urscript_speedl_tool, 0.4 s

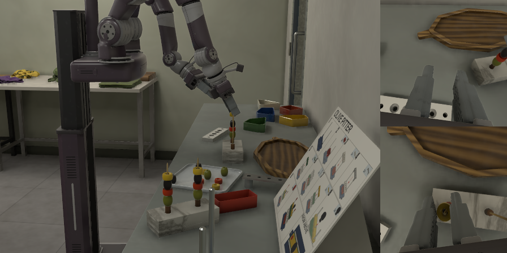R 157 330 1585, 46 88 11, 22 0 -97, 21. L 93 296 1774, 75 57 -34, -42 1 -91, 28. Base. Camera 1347, 0 24 97, 100 0 0

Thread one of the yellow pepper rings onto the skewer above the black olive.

speedl(in_tool([-0.018, -0.001, 0.030, 0.00, 0.00, 0.00]), a=5) # right
rq_move(202) # right
speedl(in_tool([0.000, 0.000, 0.000, 0.00, 0.00, 0.00]), a=5) # left
rq_move(180) # left
set_base([0.000, 0.000, 0.000])
